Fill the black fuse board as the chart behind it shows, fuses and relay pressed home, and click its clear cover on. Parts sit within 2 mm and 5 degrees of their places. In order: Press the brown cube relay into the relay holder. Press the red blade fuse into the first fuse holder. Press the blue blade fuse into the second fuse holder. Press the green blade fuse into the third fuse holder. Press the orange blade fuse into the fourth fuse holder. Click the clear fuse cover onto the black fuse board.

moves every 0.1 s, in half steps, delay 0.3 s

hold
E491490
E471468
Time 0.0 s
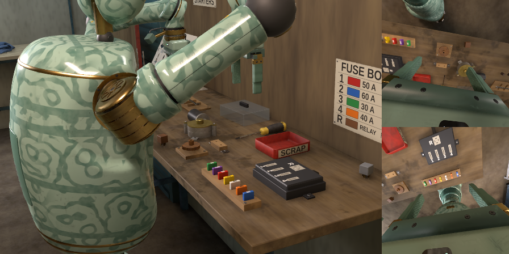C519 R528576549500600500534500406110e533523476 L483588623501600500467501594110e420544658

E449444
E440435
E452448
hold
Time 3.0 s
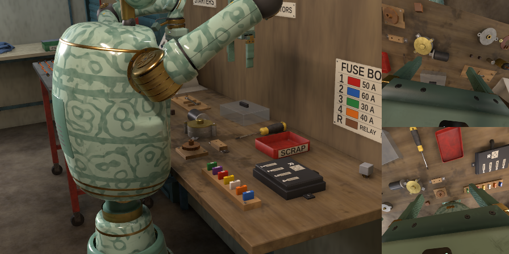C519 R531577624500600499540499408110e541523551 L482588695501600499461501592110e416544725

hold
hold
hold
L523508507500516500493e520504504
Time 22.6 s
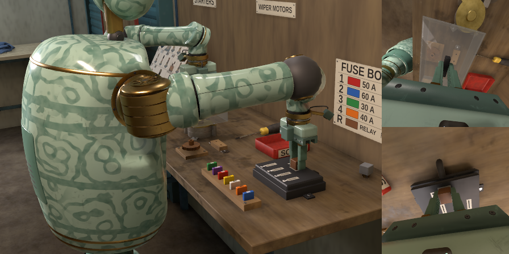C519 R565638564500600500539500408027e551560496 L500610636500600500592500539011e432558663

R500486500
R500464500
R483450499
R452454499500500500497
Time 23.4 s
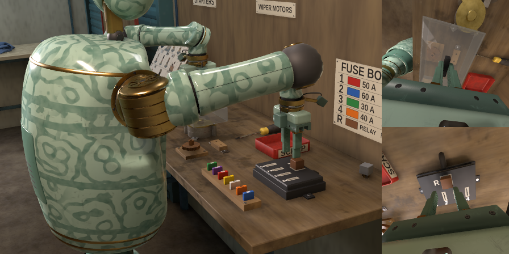C519 R558628564501600501540500408039e550553494 L500610636500600500592500539011e432558663

R399504499502500501496
R401502500
R402508499499500502496
R406518500
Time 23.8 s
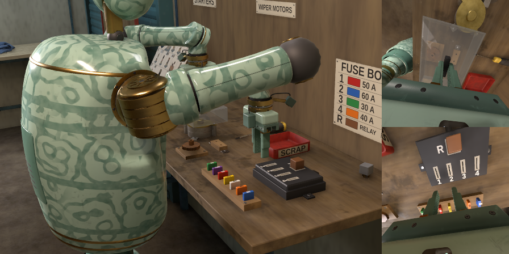C519 R537628564501600500540500408028e550550495 L500610636500600500592500539011e432558663

R425528500
R457538498
R483534499
hold
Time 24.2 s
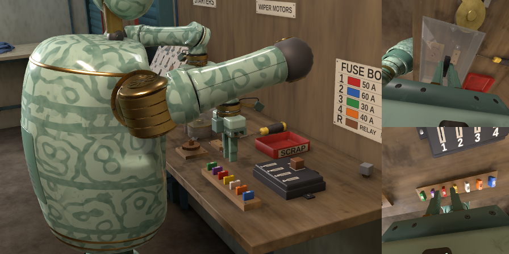C519 R516631564501600500540499408024e548551502 L500610636500600500592500539011e432558663

R500502500
hold
hold
R501514498501500498500
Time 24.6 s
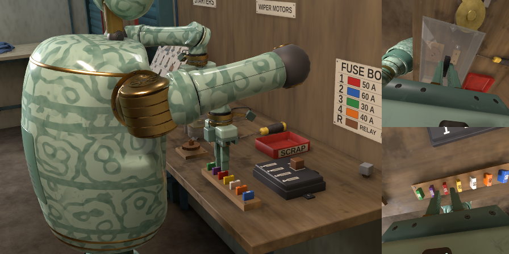C519 R513637564500600500540500408024e547555505 L500610636500600500592500539011e432558663

R503528497
R501530498
R500524500
R498516499
R498508499
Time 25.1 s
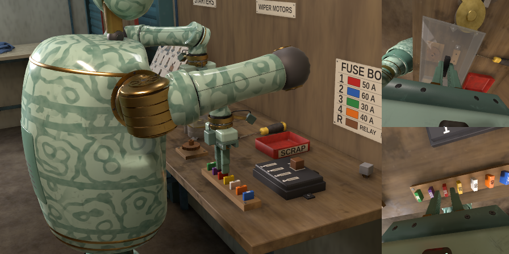C519 R513640563501600500540500408024e547557506 L500610636500600500592500539011e432558663

hold
R500500500
R500500500500500500476
hold
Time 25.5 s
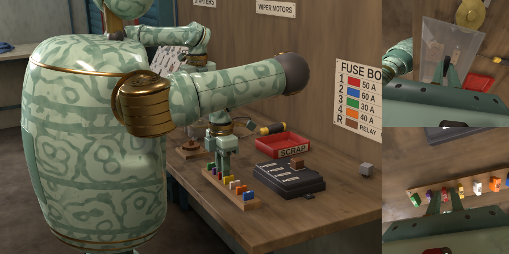C519 R513644563501600500540500408024e547560506 L500610636500600500592500539011e432558663

hold
hold
R498496499
R498476499
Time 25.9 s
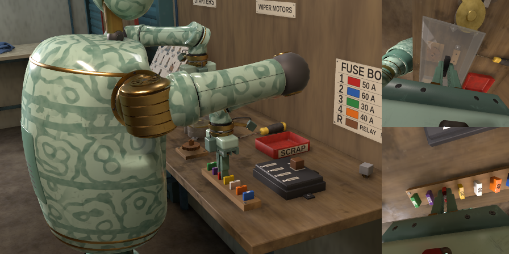C519 R513644564501600500540500408008e547560506 L500610636500600500592500539011e432558663

R501452498
R512434502
R526426506
R552446512
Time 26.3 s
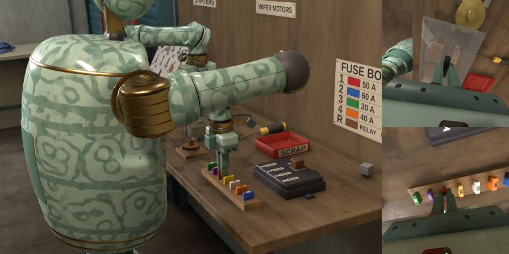C519 R513640564501600500540500408008e547558506 L500610636500600500592500539011e432558663

R578476516
R591492519
R594498519
R591502519
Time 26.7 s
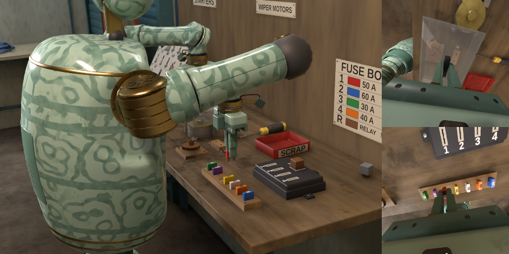C519 R521628566501600500540500408008e547550502 L500610636500600500592500539011e432558663

R584508518
R558522512
R527534505
R507524501
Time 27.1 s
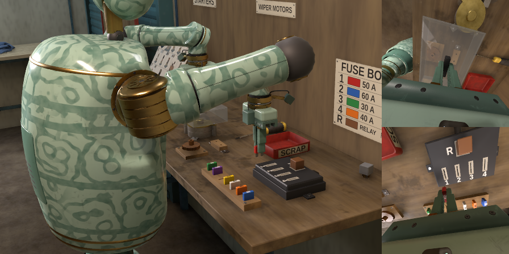C519 R542628570500600500540500408008e548551501 L500610636500600500592500539011e432558663

hold
hold
hold
R500504500
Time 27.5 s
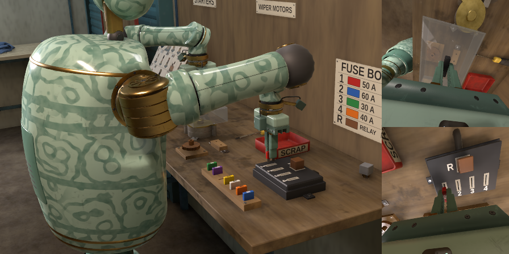C519 R547633571501600500540500408008e548555502 L500610636500600500592500539011e432558663

R502510501
R500514500
R500514500
R498516499
